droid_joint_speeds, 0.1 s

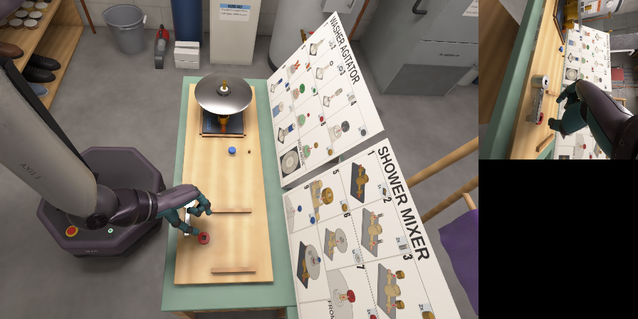R joints 65 88 10 75 -98 -45 -33, 481 -354 62, 59 -34 -74, 52 85 3, 22, tips 15 21 125, 15 73 125, 6 43 74, -10 40 66, -22 39 60. Torso joints 901. Base. Camera 506 -571 668, 10 53 -84, 100 -4 9

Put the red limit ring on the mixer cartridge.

[-0.01, 0.03, -0.04, -0.08, -0.06, -0.07, 0.00, 0.76, 0.000, 0.000, 0.000, 0.000, 0.000, 0.000, 0.000, 0.000, 0.000, 0.000, 0.000, 0.000, 0.000, 0.000, 0.000, 0.000, 0.000, 0.000, 0.00]
